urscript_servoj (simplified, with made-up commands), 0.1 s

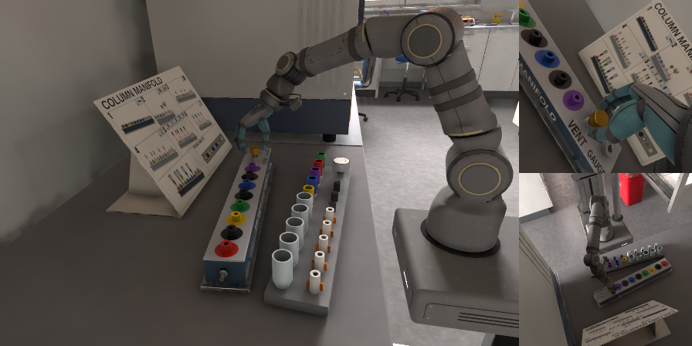R joints 13 19 -15 92 41 49 -68, 532 -130 94, -1 -2 -100, 94 35 -2, 36, tips 13 15 104, 20 63 106, 5 63 106. Torso joints 457. Base. Camera 333 674 431, 20 -87 -44, -98 -21 -4
servoj([0.2220, 0.3386, -0.2569, 1.6130, 0.7113, 0.8505, -1.1928])
rq_move(142)
set_thumb([0.013, 0.015, 0.104])
set_index([0.020, 0.063, 0.106])
set_middle([0.005, 0.063, 0.106])
set_torso([0.457])
set_base([0.000, 0.000, 0.0000])

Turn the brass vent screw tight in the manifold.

servoj([0.3861, 0.5678, -0.1454, 1.2747, 0.7495, 1.2998, -1.6549])
set_thumb([0.012, 0.014, 0.105])
set_index([0.020, 0.064, 0.105])
set_base([0.000, 0.000, -0.0001])
